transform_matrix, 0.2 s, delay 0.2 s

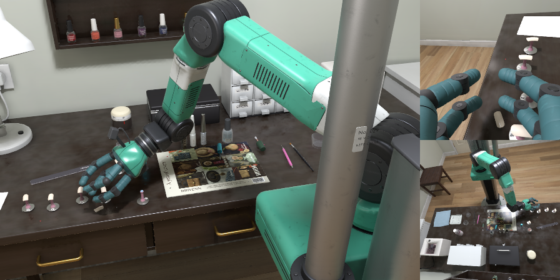R 421 491 817, -28 85 -45, 96 25 -12, 20, tips 18 -18 147, 18 18 147, -18 18 146, -18 -18 146. Camera -458 405 1459, 83 -19 -52, -23 -97 -1
matrix: -0.008 0.960 -0.279 0.421 0.466 0.250 0.848 0.491 0.884 -0.123 -0.450 0.817; gripper: 0.020; thumb: 0.018 -0.018 0.147; index: 0.018 0.018 0.147; middle: -0.018 0.018 0.146; ring: -0.018 -0.018 0.146

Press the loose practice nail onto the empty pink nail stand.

matrix: -0.216 0.851 -0.478 0.425 0.434 0.523 0.734 0.486 0.875 -0.049 -0.482 0.816; middle: -0.018 0.017 0.147; ring: -0.018 -0.017 0.147
